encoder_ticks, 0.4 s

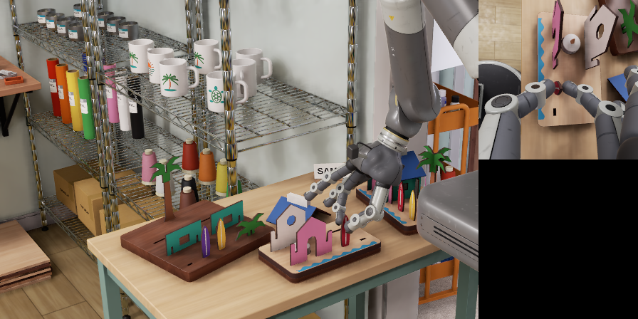R joints -34 32 -39 143 73 58 -101, 408 124 85, 11 51 -86, 99 0 12, 9, tips 0 -17 175, 30 101 174, 0 16 178, -30 99 174. Torso joints 823. Camera -804 1005 837, 82 -43 -38, -48 -88 -4
1659,2417,1606,3676,2883,2713,901,9,0,-17,175,30,101,174,0,16,178,-30,99,174,823

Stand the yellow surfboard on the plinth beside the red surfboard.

1588,2294,1554,3653,2737,2677,1097,17,0,-21,175,30,123,159,0,19,178,-30,122,159,823
